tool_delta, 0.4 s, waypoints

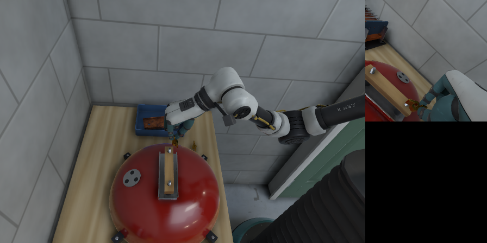R 33 560 439, -13 99 -2, -97 -14 -21, 0, tips 15 37 124, 17 51 126, 6 45 63, -10 43 56, -22 42 51. Base. Camera 808, 8 74 66, 99 -11 0

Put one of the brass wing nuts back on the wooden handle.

R507508510502502497500t503512496i502488495m500500501r500500500l500500500 B500500500
